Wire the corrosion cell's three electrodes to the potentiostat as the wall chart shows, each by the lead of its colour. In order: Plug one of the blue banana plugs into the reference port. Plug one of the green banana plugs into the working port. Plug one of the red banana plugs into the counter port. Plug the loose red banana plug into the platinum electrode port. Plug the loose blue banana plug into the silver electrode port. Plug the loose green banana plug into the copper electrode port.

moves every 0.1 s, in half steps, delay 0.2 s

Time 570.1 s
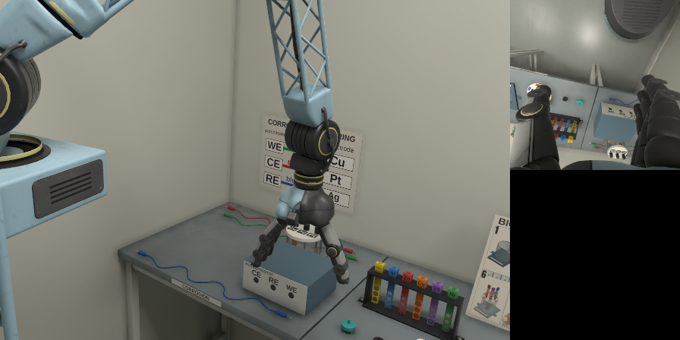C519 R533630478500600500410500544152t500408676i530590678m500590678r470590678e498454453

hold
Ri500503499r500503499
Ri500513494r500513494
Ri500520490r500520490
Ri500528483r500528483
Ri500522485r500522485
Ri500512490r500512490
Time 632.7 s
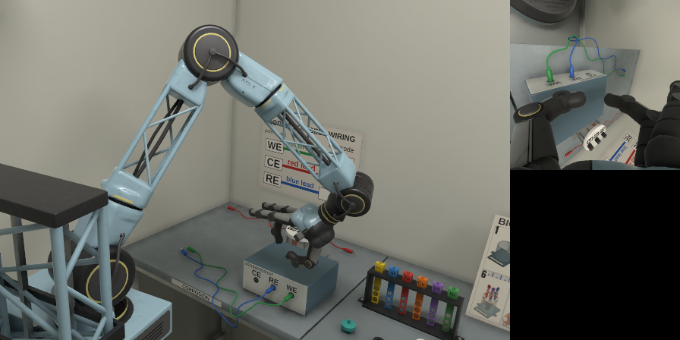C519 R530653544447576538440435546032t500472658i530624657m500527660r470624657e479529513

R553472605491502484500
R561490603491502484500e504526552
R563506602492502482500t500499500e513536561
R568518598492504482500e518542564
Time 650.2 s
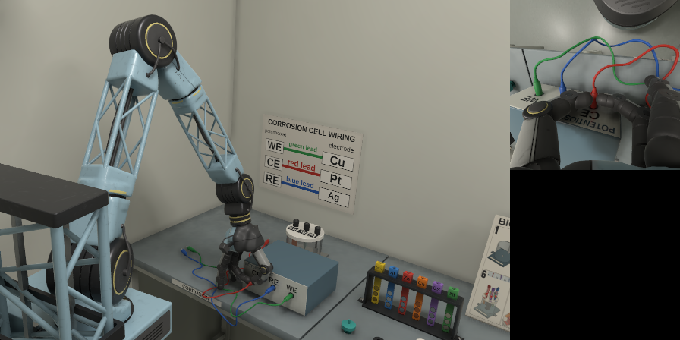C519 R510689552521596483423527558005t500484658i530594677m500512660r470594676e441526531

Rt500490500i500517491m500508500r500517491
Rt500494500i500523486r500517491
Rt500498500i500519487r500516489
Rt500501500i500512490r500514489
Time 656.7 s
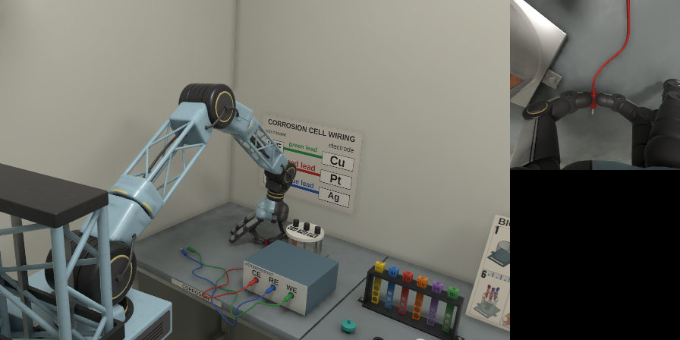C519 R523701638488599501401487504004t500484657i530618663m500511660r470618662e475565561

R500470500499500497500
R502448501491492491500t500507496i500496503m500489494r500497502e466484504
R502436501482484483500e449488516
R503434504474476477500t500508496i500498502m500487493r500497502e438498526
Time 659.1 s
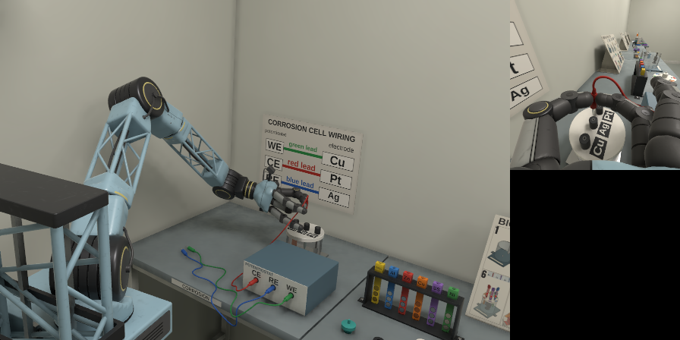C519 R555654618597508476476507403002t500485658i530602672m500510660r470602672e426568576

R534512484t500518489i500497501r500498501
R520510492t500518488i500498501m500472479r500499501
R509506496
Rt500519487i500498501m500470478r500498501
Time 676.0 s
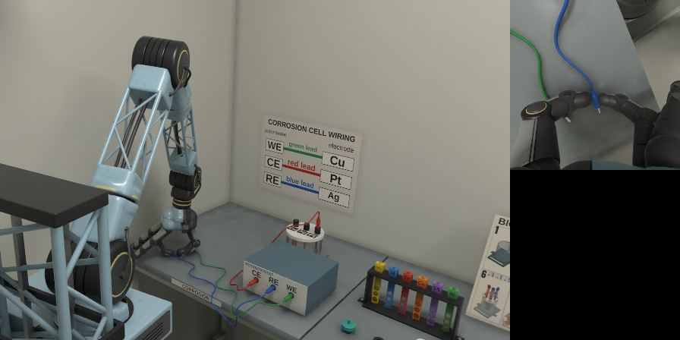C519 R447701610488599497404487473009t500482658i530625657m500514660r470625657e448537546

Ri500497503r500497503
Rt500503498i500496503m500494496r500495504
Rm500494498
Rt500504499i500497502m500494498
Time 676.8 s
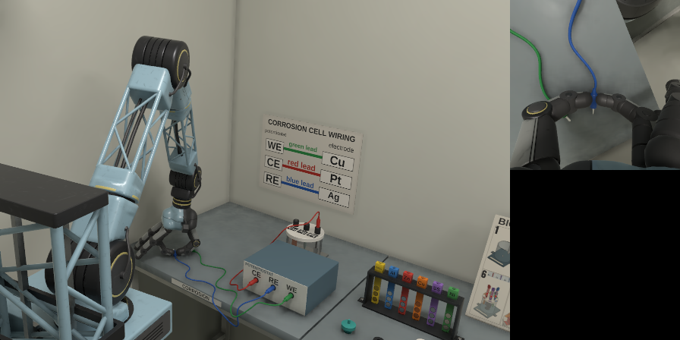C519 R447700610488599497404487473004t500484658i530618662m500511660r470618662e448537546

R522452501497500496500t500507497i500497502r500497502
R543438505490498493500t500507496m500489494r500498502
R565434510475494487500t500508496i500497502m500488493r500498502
R586436514463490480500m500487493r500498502
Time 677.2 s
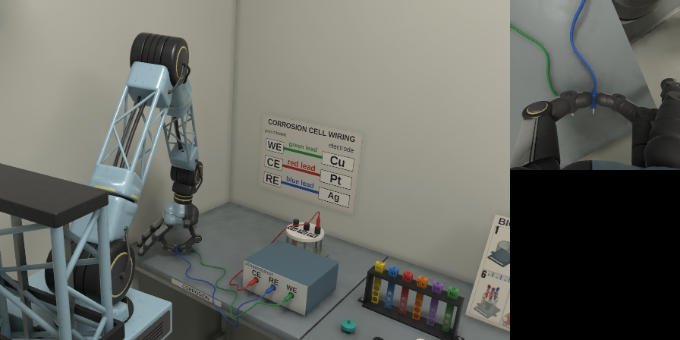C519 R449695610489599496404488473004t500484658i530615665m500511660r470614665e448534542

R595444517457488475500t500509495i500498502m500486492r500499500
R600450517454488471500
R602458518454488471500i500498502m500485491
R602462518453486473500t500510494i500498501m500484490r500497502e488572578
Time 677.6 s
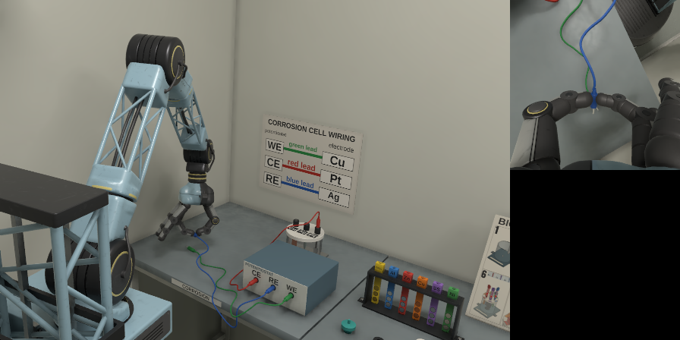C519 R468680612505595470405495468004t500484658i530612667m500511660r470612667e445539549

R605464515453486473500
R605466515454486471500t500511493m500483489r500496503
R607470516453488468500i500498501m500482489
R607472516453486470500
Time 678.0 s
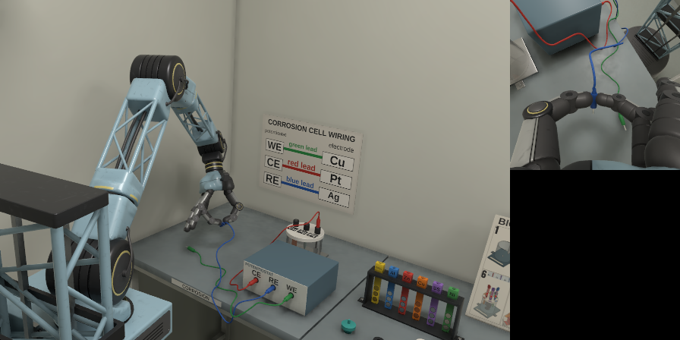C519 R488671614523581446408500461004t500484658i530610669m500511660r470610668e444550561

R605474515454486471500t500512493i500497502m500481488r500498501
R609472513454486471500t500513492m500480487r500498501
R610474511454486471500
R610478511453486470500t500514492i500498501m500479486r500498501
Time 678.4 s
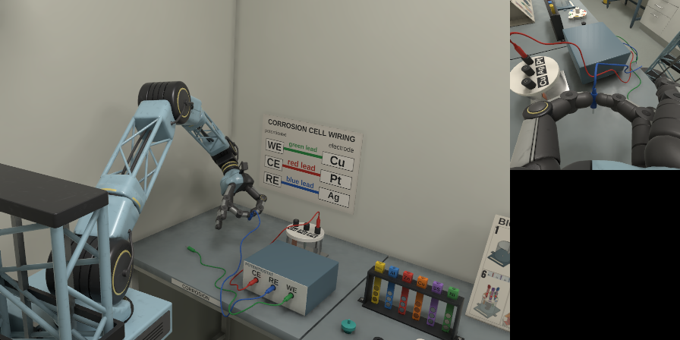C519 R511664617542553426412503452004t500484658i530608669m500511660r470608670e446569575

R611478509454484471500
R609480508458486473500t500514491i500497501m500477485r500497501
R601486502468488479500
R588496497480492487500t500515490i500498501m500476483r500498501
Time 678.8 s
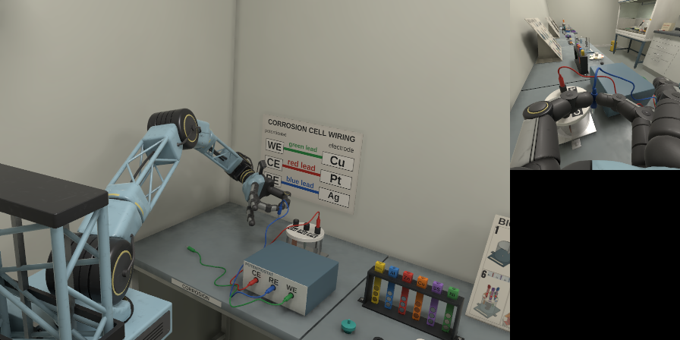C519 R535658620556518419418502444004t500484658i530605671m500511661r470605671e450590584

R563500493
R538508493495496497500t500516489i500498501m500475482r500498501
R517508493
R507506495t500517489i500497502m500473481r500498502
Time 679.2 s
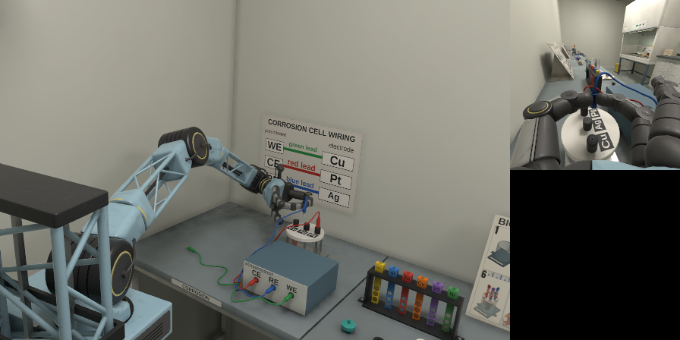C519 R554655619560500420420501440004t500484658i530603672m500511661r470603672e458603586

hold
Rt500517488i500498501m500472480r500497502
hold
Rt500518487i500498501m500471478
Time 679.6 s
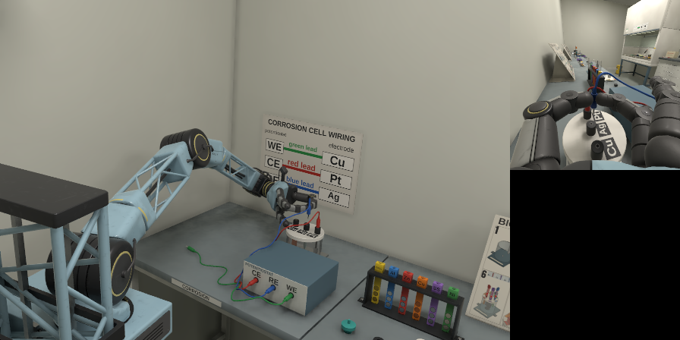C519 R555656618561499421421501439003t500485658i530600674m500511661r470601674e458603586

R500500500t500519487i500498501r500498501
Ri500497501m500470477r500498501
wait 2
R500510504t500520486i500499501m500469476r500498501
R500518509
R500522509499500502500
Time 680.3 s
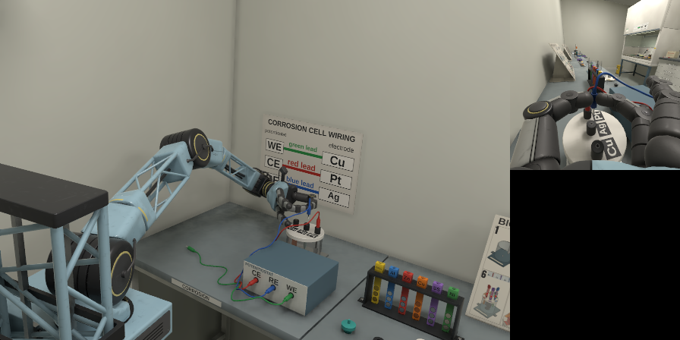C519 R555657618561499421421501439003t500485658i530596675m500511661r470597676e458604587

R500516504
R499514502
R500512500
R500508500
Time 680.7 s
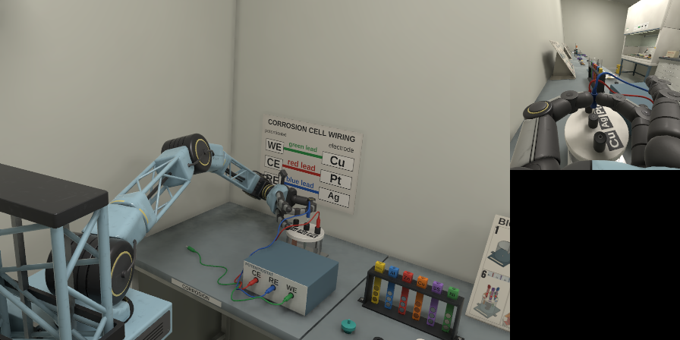C519 R555661620561499421421500439003t500485658i530595676m500511661r470596676e459608587

R500506500
hold
hold
hold
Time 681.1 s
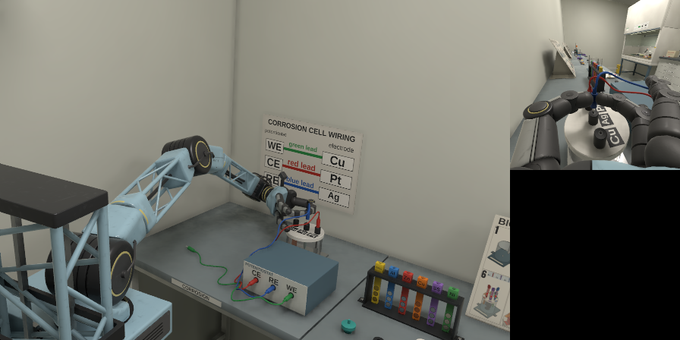C519 R555662620561499421421500439003t500485658i530595676m500511661r470595676e459609587

R500504500
R501508498
R500510500502500501500
R500512500
R500512500
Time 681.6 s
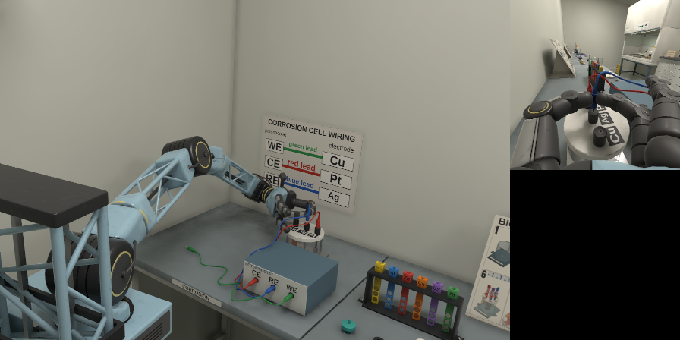C519 R555663620561499421421500439003t500485658i530595676m500511661r470595676e459609587

R502512501501500503500
R500514500
R500516500
R500518500500500500500
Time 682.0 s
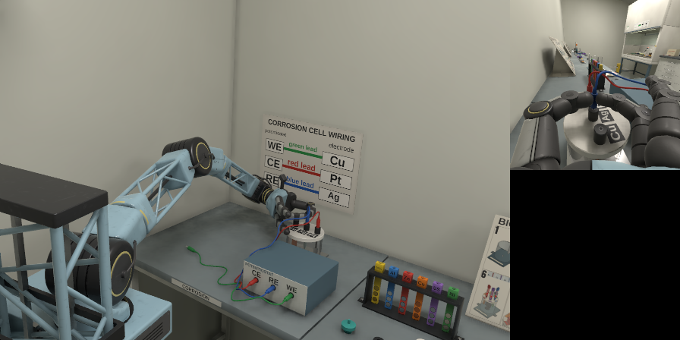C519 R555664620561500421421500439003t500485658i530595676m500511661r470595676e459610587

R500516500
hold
hold
R500506500
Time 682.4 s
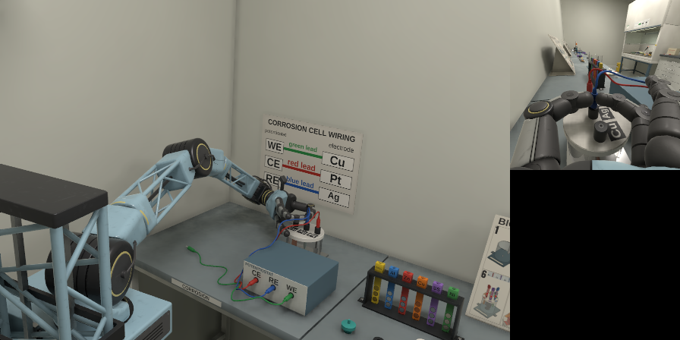C519 R555666620561501421421500439003t500485658i530595676m500511661r470595676e459611588

R500502500t500515490m500475483r500499500
R500500500t500505497m500491495
Rt500499500m500500501r500501500
Rm500501500r500501500
Rt500499500
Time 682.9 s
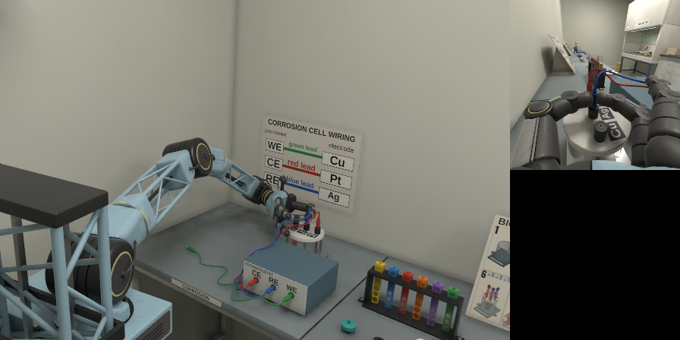C519 R555666620561501421421500439003t500485658i530595676m500511661r470594676e459610588

Rt500499500m500502500
Rt500496500m500503500
Rt500492500i500510495m500508500r500509495
Rt500491500i500518490m500509499r500516491
Rt500496500i500522486m500506499r500521487
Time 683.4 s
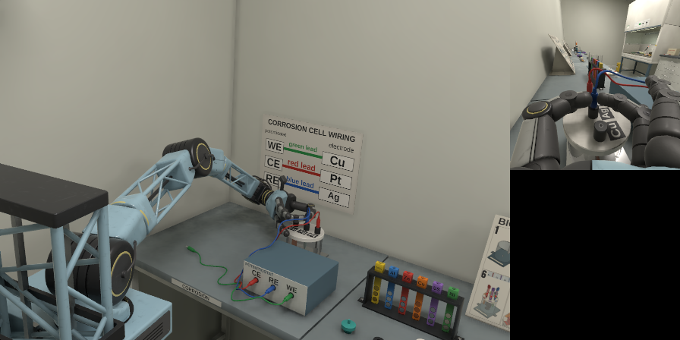C519 R555666620561501421421500439008t500482658i530595676m500514661r470596676e459610588

Ri500516489r500516489
Ri500512490r500513490
Ri500508494r500509493
Ri500506496r500506495
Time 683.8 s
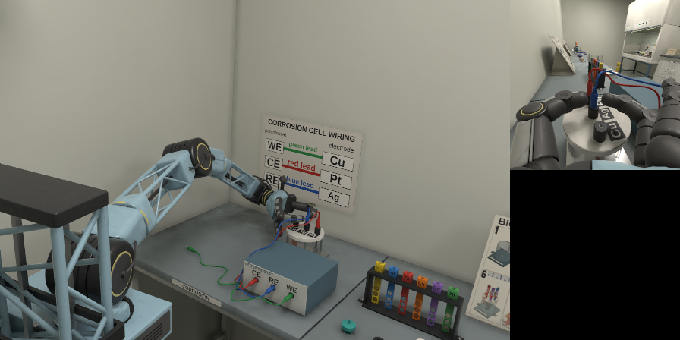C519 R555666620561501421421500439021t500477658i530617663m500521660r470617664e459610588

hold
hold
R490496510r500501499
R477492522i500501499
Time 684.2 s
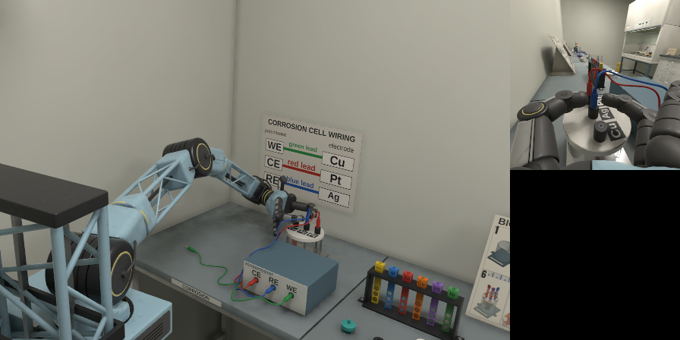C519 R555666620561501421421500439021t500477658i530624658m500521660r470624658e459610588

R451488528504500505500
R428486525509500509500i500502498
R412486516519500519500e449430498
R409492506528502528500
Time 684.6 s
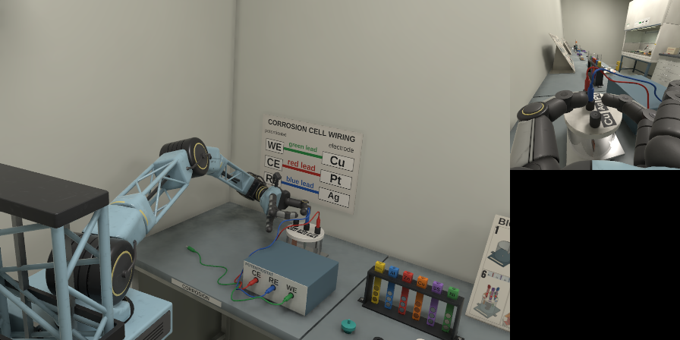C519 R545664625561505421421499438021t500477658i530623659m500521660r470625657e454608588

R409494497534502534500
R410498490536502535500
R406502488537502538500
R405508488538502539500
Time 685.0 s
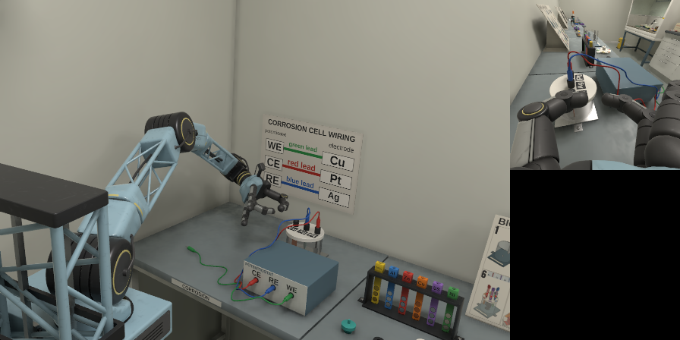C519 R526664625557535426422496438021t500477658i530623659m500521660r470625657e446584583

R406512486540502540500
R406514484539502541500
R406518484539502541500
R406524484539502541500
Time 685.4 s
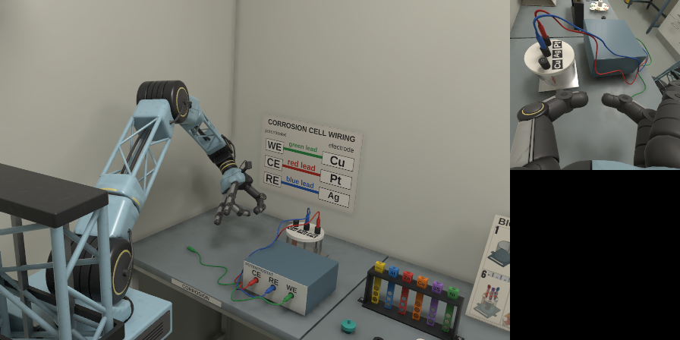C519 R505667623543568440424492436021t500477658i530623659m500521660r470625657e445561569

R407528487541502542500
R409530488541500542500
R412536487541500542500e524442429
R413542490541502542500
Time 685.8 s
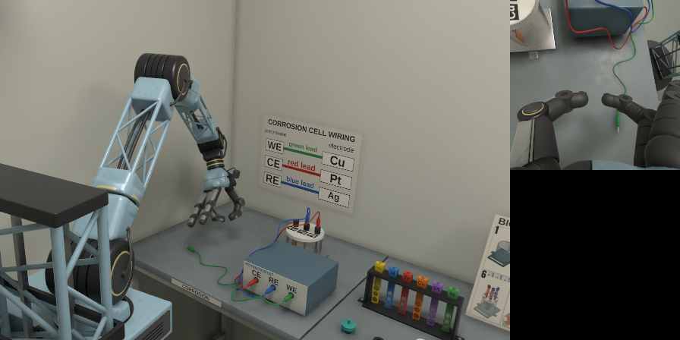C519 R487673621523589460426490433021t500477658i530623659m500521660r470625657e447547558

R418548492537502538500
R428552495527500530500
R442550498518500521500
R463542501
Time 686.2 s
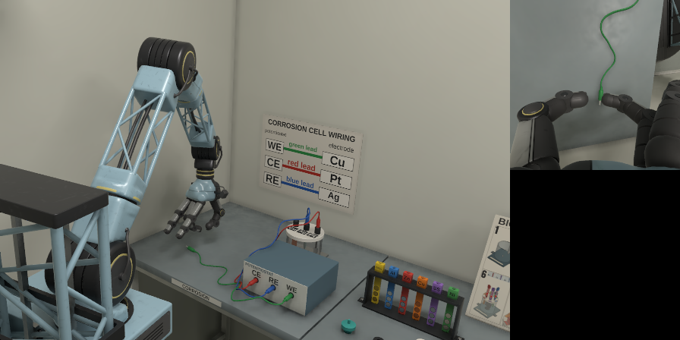C519 R468683619498599485429489431021t500477658i530623659m500521660r470625657e452537545

R485530499
R496518500
R500506500
hold
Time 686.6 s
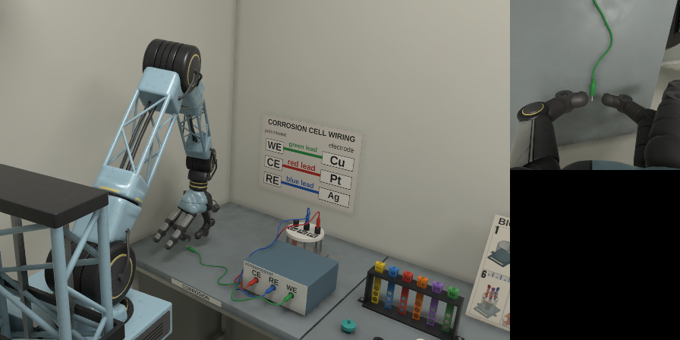C519 R460691619492599491430488430021t500477658i530623659m500521660r470625657e455539545

R500500500
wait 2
R498508499
R497520496502502501500
R497534496502504501500
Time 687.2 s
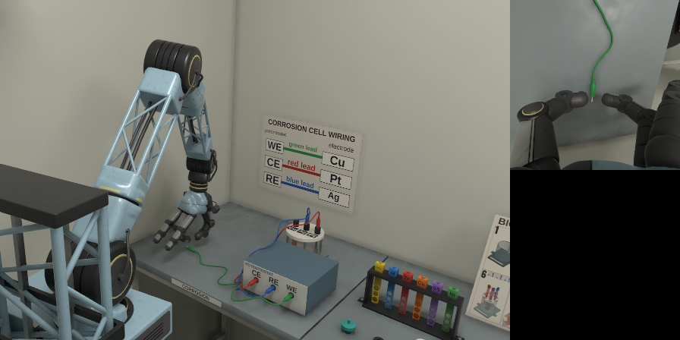C519 R460691619492599491430488430021t500477658i530623659m500521660r470625657e456539546

R499540497
R498536499500502500500
R498524499
R500512500
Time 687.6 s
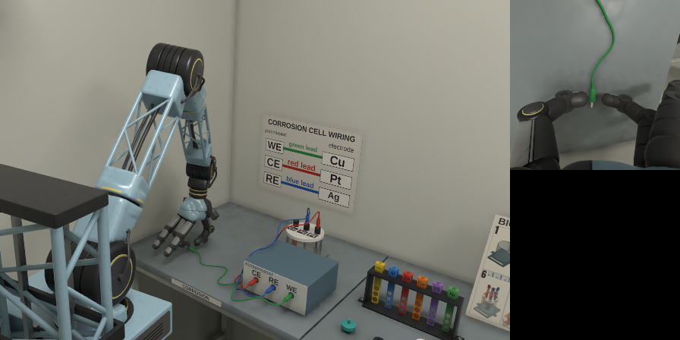C519 R460697619491599492429488431021t500477658i530623659m500521660r470625657e457542548

R502506501
hold
hold
hold
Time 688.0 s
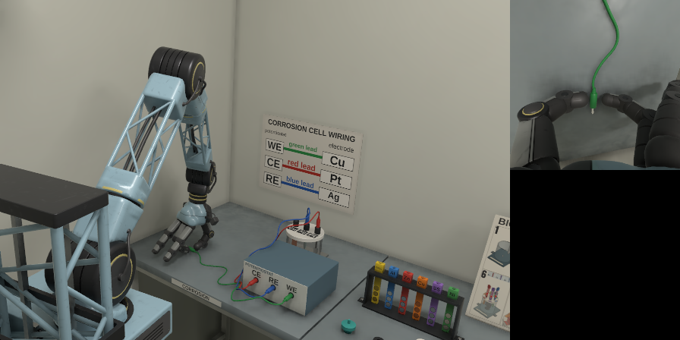C519 R460701619491599492428488431020t500478658i530623659m500521660r470625657e457543550

R501500498
R502498496t500501500i500502498m500498500
Rt500504500m500495500
Rm500495500
Rt500504500m500495500
Rt500504500m500495500
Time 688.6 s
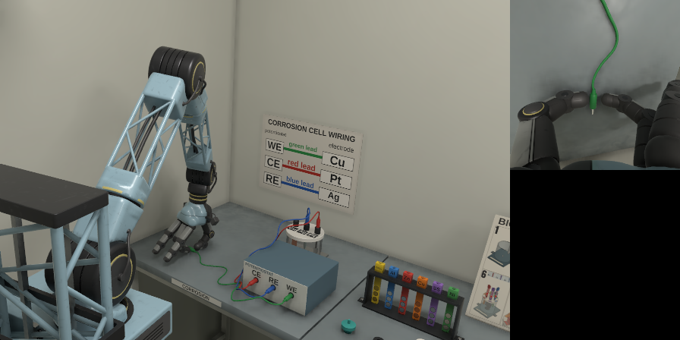C519 R460700618491599492428488431016t500479658i530622660m500518660r470625657e457543550

Rm500495500
Rt500503500m500495500
Rt500504500m500495500
Rt500502498m500494497r500499501
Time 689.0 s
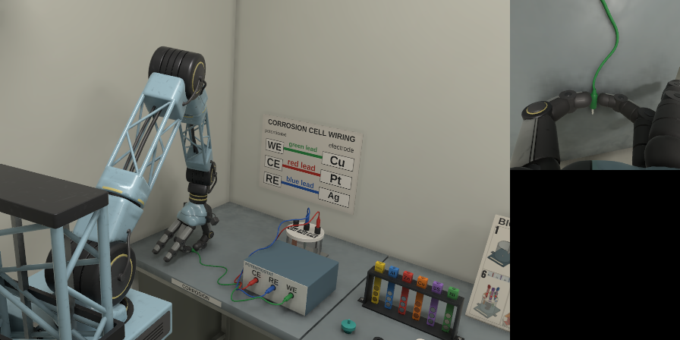C519 R460700618491599492428488431007t500483658i530622660m500513660r470625657e457543550

Rt500509494i500499500m500483489r500494505
Rt500516488i500496504m500474479r500493506
Rt500518487i500493506m500472478r500493506
Rt500520487i500493505m500470478r500492506
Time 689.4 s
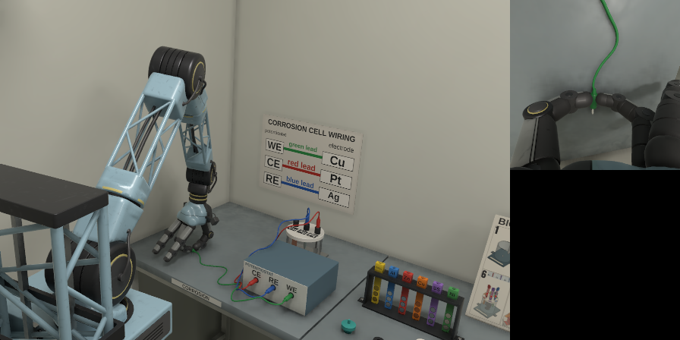C519 R460700618491599492428488431003t500484658i530621660m500510660r470623658e457543550

Rt500519488i500493505r500492506
Ri500493505r500492506
Ri500493505r500492505
Rt500519487m500470477r500492505
